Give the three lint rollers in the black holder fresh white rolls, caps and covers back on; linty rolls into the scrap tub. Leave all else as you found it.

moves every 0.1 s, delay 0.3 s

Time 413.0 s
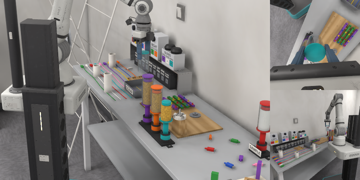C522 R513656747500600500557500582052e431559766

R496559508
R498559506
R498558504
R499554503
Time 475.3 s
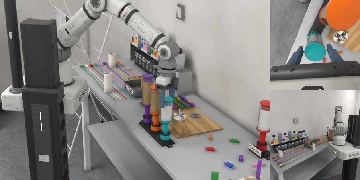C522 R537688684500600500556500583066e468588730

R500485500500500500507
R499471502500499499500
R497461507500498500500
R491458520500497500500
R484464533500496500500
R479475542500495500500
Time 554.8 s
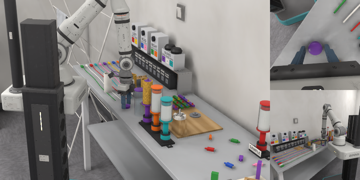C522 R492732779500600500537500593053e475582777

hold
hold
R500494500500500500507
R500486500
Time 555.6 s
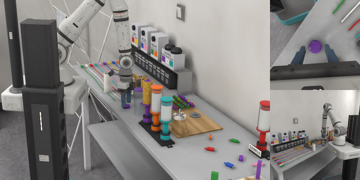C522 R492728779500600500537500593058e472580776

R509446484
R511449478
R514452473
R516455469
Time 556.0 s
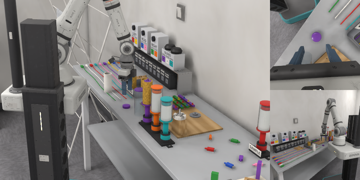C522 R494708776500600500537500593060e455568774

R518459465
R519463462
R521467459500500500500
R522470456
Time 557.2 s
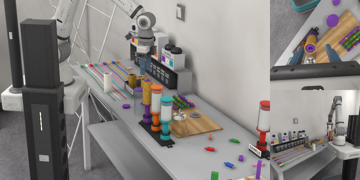C522 R516668731500600500537500593060e441563759

hold
hold
R500506500
R500513499500500500497
R500524498500500500496
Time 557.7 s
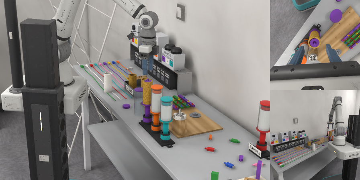C522 R518667728500600500537500593060e443564757

R500530498
R500530499500500500497
R500525500
R500517500500500499497
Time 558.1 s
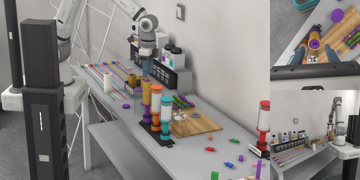C522 R518672727500600500537500593056e445565756

R499512501
R499505500500500500497
R500502500
R501500500500500500497
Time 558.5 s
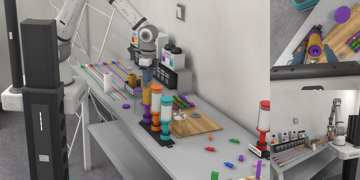C522 R518682727500600500537500593050e450567754

hold
hold
R500499500500500500497
hold
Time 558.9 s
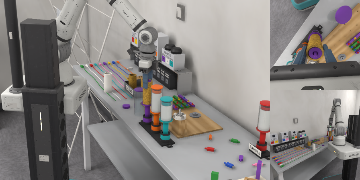C522 R518684727500600500537500593044e450568754

R500500500500500500496
R500500500500500500509
R500500500500500500497
R500500500500500500496
R500500500500500500509
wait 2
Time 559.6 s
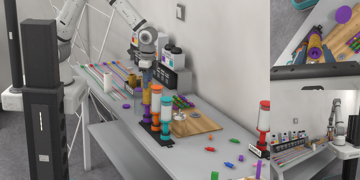C522 R518684727500600500537500593042e450568754

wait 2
R500495500
R500489500
R500479500500500500509
R500471500
R500467500
R500466500
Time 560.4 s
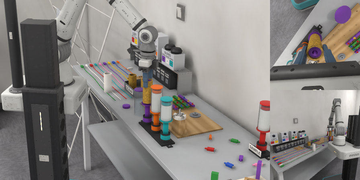C522 R518682727500600500537500593042e449567754

R500466500
R501466500
R500467500
R500468500
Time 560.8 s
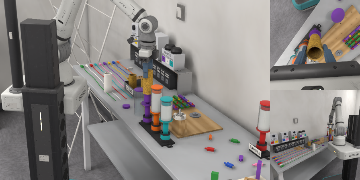C522 R518670727500600500537500593043e444564757

R500475500
R500483500
R500492500
hold
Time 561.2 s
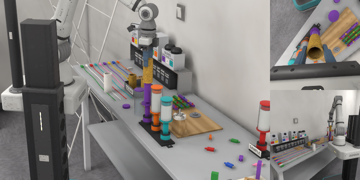C522 R518657727500600500537500593043e438562759

hold
hold
hold
hold
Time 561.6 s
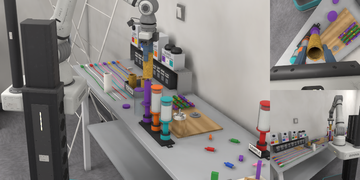C522 R518652727500600500537500593043e437561759

hold
hold
hold
R500500506
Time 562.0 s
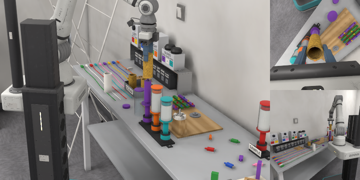C522 R518652727500600500537500593043e437561759

R499500514500499500500
R497499527500498500500
R496499539500498500500
R495500549500497500500
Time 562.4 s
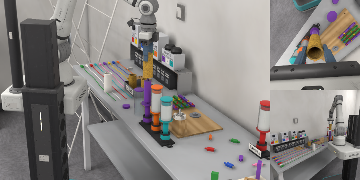C522 R518652728500600500537500593043e437561760

R495501554500497500500
R494502556500497500500
R494504556501497500500
R494506556501497500500
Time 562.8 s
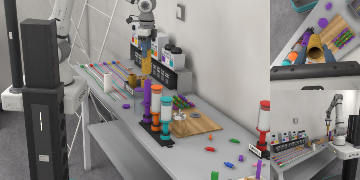C522 R516652744500600500534500594043e433560764

R495507556501497500500
R495509556500497500500
R494511555500497500500
R494514554501496500500
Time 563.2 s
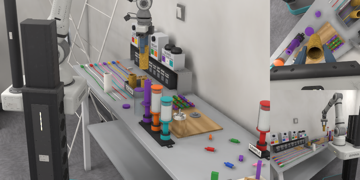C522 R513654767500600500530500595043e429558770

R495517553501496500500
R495521552501497501500
R495525550501497501500
R495530547501497500500
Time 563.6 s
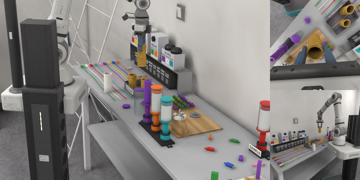C522 R511659789500600500525500597043e429558774

R496535543500497500500
R497542536500497500500
R498547529500497500500
R498547520501497500500
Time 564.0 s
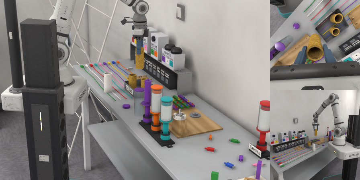C522 R508670808500600500521500598043e434560781

R498542512
R499532505501498500500
R500520502
R500509500500499499500
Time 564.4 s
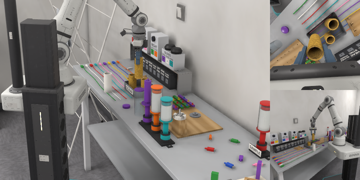C522 R508686818500600499518501598043e445565789

hold
hold
hold
hold
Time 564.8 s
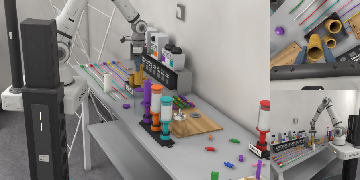C522 R507695820500600500516500599043e451568792

R502497501
R503495501
R503501501
R502512500
R502526500
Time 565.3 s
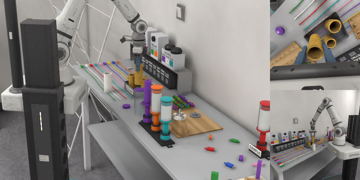C522 R508695820500600500516500599043e451568792

R501534500
R500532500
R499524500
R499516500
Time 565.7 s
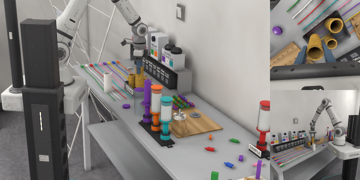C522 R509701820500600500516500599043e454570793

R500511499500501500514
R500506500
R500502500500500500500
hold
